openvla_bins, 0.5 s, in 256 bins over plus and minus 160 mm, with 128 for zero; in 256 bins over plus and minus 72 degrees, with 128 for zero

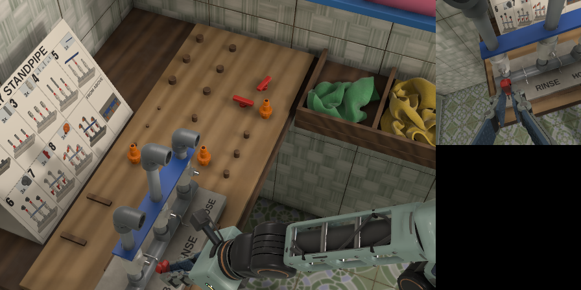R -78 229 1071, -57 28 77, 44 -69 57, 13. Base. Camera 1156, 0 -63 -78

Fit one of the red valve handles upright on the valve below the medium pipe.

116 124 131 129 125 124 0 128 128 128
